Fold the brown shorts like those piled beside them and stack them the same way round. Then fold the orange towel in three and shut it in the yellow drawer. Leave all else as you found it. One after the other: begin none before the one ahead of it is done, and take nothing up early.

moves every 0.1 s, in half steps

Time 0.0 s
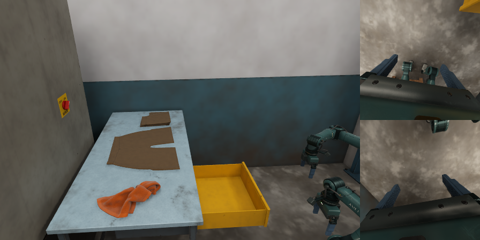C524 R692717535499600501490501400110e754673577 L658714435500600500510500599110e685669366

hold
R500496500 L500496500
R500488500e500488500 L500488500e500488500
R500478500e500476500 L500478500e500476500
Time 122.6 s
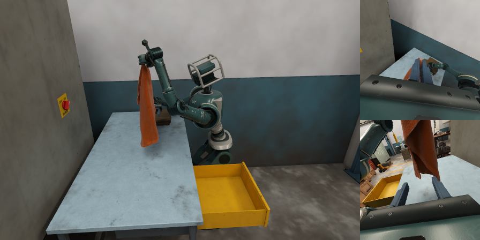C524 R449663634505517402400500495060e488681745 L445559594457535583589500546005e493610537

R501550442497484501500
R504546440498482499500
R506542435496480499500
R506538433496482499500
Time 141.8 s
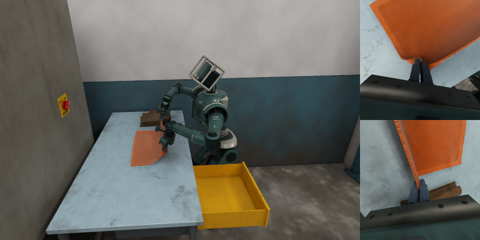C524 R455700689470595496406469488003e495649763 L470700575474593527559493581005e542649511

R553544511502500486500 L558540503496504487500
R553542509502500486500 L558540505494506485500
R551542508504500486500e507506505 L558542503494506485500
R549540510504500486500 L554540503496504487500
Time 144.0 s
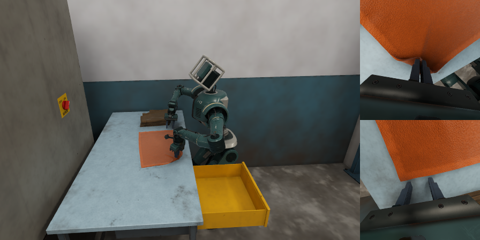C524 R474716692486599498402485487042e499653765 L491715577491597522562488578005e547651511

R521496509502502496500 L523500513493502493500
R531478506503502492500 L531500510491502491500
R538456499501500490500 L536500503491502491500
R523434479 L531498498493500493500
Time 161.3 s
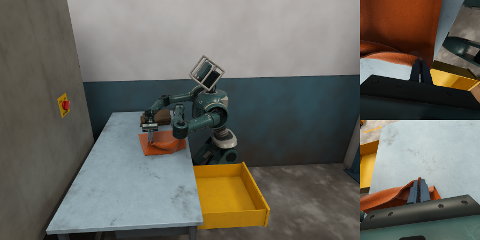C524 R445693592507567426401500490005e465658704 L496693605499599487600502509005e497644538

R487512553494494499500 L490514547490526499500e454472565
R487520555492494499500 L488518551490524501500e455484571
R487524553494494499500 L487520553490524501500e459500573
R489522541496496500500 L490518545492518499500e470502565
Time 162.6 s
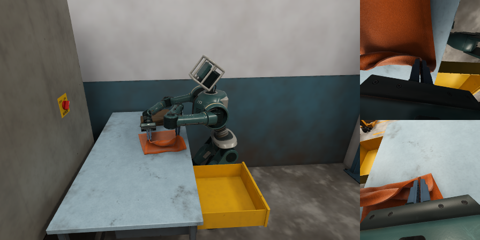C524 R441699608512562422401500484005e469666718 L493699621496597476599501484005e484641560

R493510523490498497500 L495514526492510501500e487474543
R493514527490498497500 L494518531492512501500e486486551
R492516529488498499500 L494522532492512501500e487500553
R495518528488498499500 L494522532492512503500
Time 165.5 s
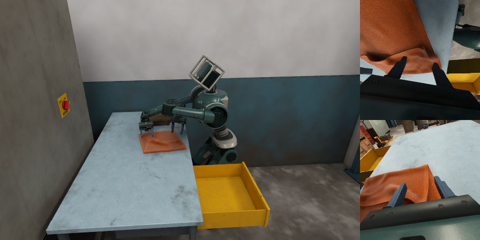C524 R434702630517544412402500481071e478677732 L491703640485591463593500462066e480634591

R496478520 L505478511
R498484514 L503484506
R499494508 L502492502
L500498500
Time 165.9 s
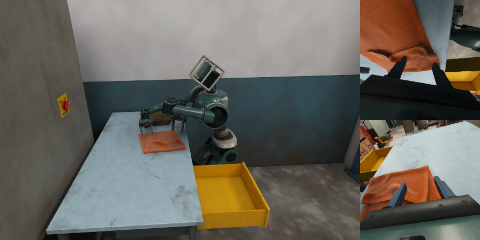C524 R434699634517544412402500481071e479676734 L491699642485591463593500462066e480632592

L500500500
hold
R500500498
hold
R500500498502502498522 L500500500500500500460
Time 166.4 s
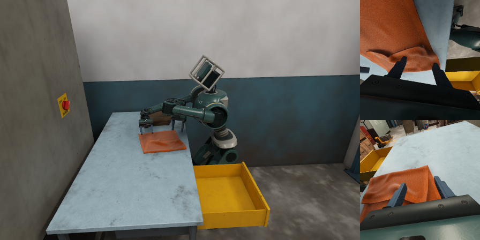C524 R434699634517544412402500481071e479676734 L491699642485591463593500462066e480632592

R500500496504510497500 L500500498500500500460
R499502492509518493500 L498500498500500500460
R500504488513526492500 L499502496500500500460
R500504486515530492500 L499502496500500500463
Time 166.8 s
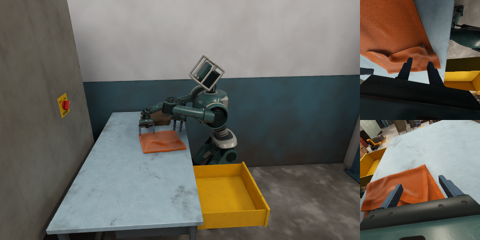C524 R434699632508549413400505493093e479673736 L491699642485591463593500462034e480632592

R500504486517530490500 L499502496
R500504486515530490500 L499502496
R500504488515532490500e486456500 L499504496
R499504490515532490500e484452496 L499504496502502498500
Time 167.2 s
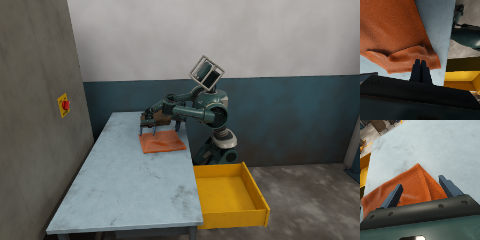C524 R434700629492559419402512518093e476665737 L491700641485591463593500462003e480632591

R499504490515530490500 L499504496
R501506490515530490500 L499506496
R501506490515532490500 L500506496
R501506490515530490500 L500506496
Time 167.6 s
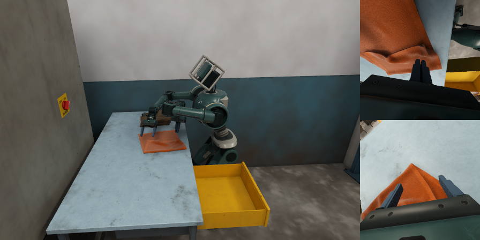C524 R434701627481567429409514538093e473657734 L491701640485592464592500461003e480633590

R499506492516530488500 L499506496
R499506492516532488500 L499506496
R499506492515532490500 L499508496502500500500
R501506492515532492500 L500508496
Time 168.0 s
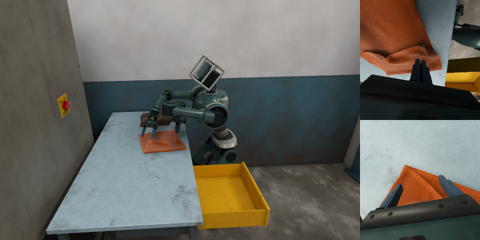C524 R433702625470578444424516563093e469654727 L490703639485592464592500461003e480634589

R501506494515532492500 L500508496
R501506494515530490500e485480456 L500510498
R501506494515530490500 L498510498500500498500
R501506494515530490500 L499510496
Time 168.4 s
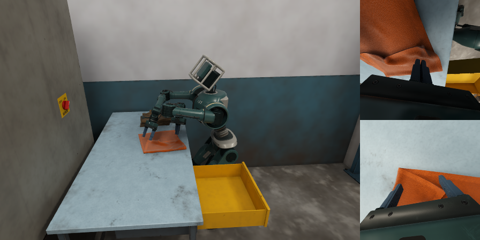C524 R434704623465585461441512580093e466650718 L490705638485592464592500461003e480635588

R501508494515530490500 L500510496
R501510494515532492500 L500512498502500500500
R501512494511534493500 L500514498
R501518494509534495500 L500518496502500498500
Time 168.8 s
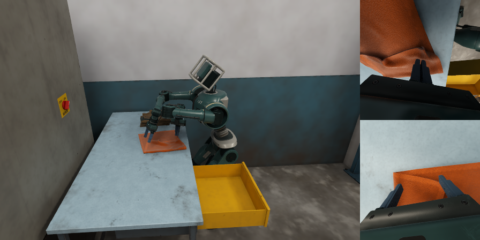C524 R434706622463591479464507593093e465649707 L490707637486593465592500461003e479636587

R501526494508534497500 L500522498502500498500
R501532494506534497500 L500526498504500499500
R501534494506534497500 L500528498
R501532494506530497500 L500526498
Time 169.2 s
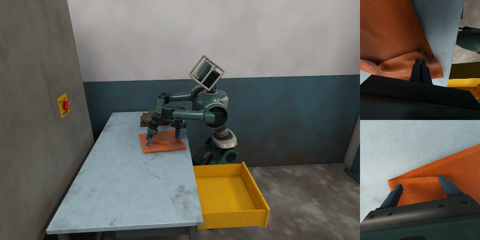C524 R434712621462592494489502599093e465652698 L490713637487594467592500461003e479640586

R500524496504522499500 L500520498502500500500
R500514500502512500500 L500512498
R500506500502504500500
hold
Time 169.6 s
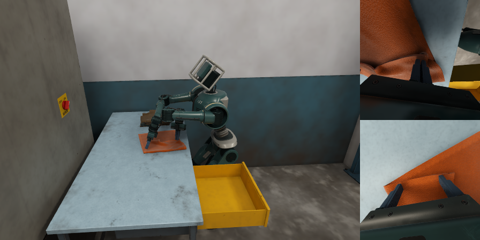C524 R434716620462593500500500600093e465654693 L490716636487594468592500461003e479641586

hold
hold
R500502500 L500504500
R500510500 L500510500
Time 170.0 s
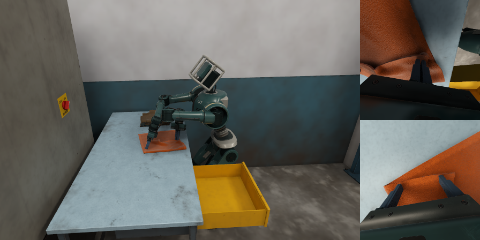C524 R434716620462593500500500600093e465654693 L490716637487594468592500461003e479641586

R500512500 L500512500
R498508500
R498504500
R498504500 L500500500
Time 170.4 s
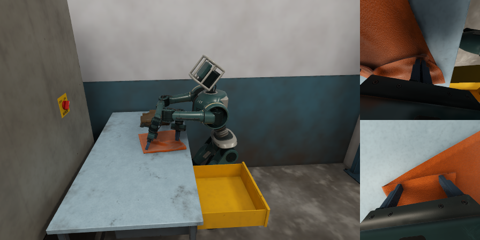C524 R434718620462593500500500600093e465655693 L490717637487594468592500461003e479642586

hold
hold
R500502500 L500502500
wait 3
R498502498
R495502493500496500500 L501502504
R493502491500492500500 L503502506
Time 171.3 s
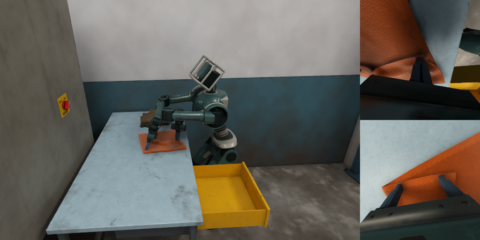C524 R433718619462593500499500600093e465655693 L491718637487594468592500461003e479642586

R493500489500490500500 L505502509
R491500489500490500500 L505504509
R491500489498492500500 L503504508
R493500489498492500500 L503502508
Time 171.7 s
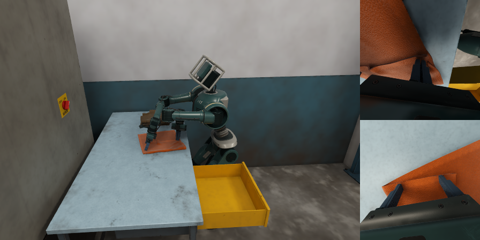C524 R432718617463593497492500600093e466655692 L491718639486594468592500461003e479643588

R493500489500492500500 L505502509
R495500491500492500500 L503504506
hold
hold
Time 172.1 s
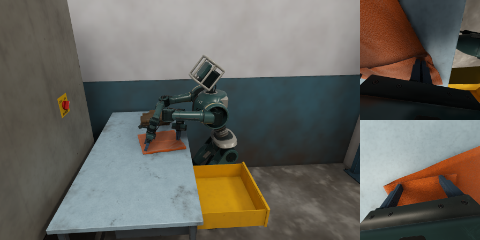C524 R431718616463593495487500599093e466655691 L492718640486594468592500461003e479643590

hold
L500488502504498499500
L499474506506496499500
L494472513510494497500
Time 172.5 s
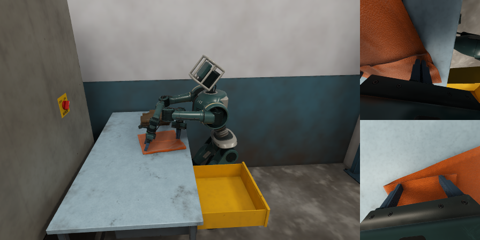C524 R431718616463593495487500599093e466655691 L492715641488595470593501463003e479642588

L491478523513492496500
L483486538515490496500
L478496548515488496500
L482510544511490495500
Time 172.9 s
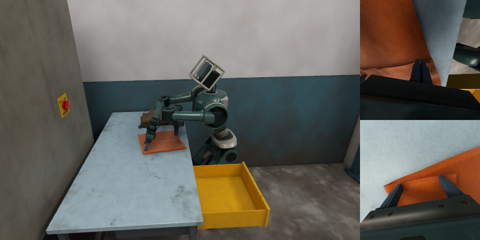C524 R431718616463593495487500599093e466655691 L489712648492597479595501470003e479643588

L488522535509492495500
L491528523506494497500
L494526513504496500500
hold
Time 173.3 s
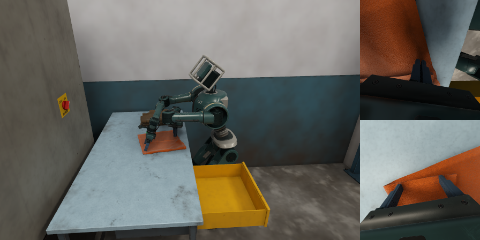C524 R431718616463593495487500599093e466655691 L487718654495598483597500474003e479647591

L500504500502500500500
hold
hold
L500502500
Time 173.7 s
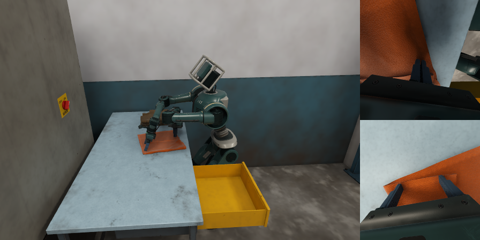C524 R431718616463593495487500599093e466655691 L487718654495599484597500474003e479648590

L500508500
L500514500
L500512500
L500508498
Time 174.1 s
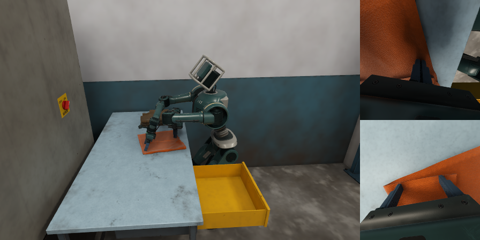C524 R431718616463593495487500599093e466655691 L487720654495599484597501474003e479649590

L500506498
R498502500
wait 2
R497500496500496500500
R493500493500494500500
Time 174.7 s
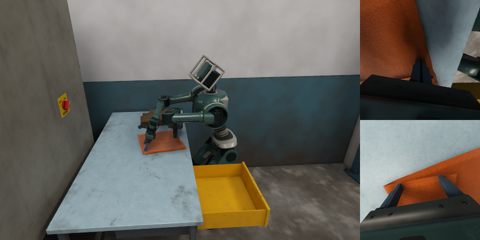C524 R430718615463593495485500599093e466655691 L487720654495599484597501474003e479649590

R491500493500492500500
R491502493500490500500
R491502493500490500500
R491502495500492500500
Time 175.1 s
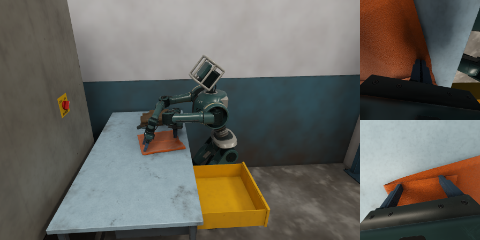C524 R429718614464593492479500598093e466655690 L487720654495599484597501474003e479649590

R491500495500492500500
R491500493500492500500
R489502493500492500500
R491502493498492500500
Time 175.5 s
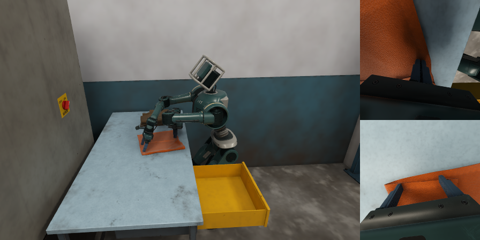C524 R427718613464593491474499596093e466655689 L487720654495599484597501474003e479649590

hold
R498502500500498500500
hold
hold
R500488500 L500496500498506498540
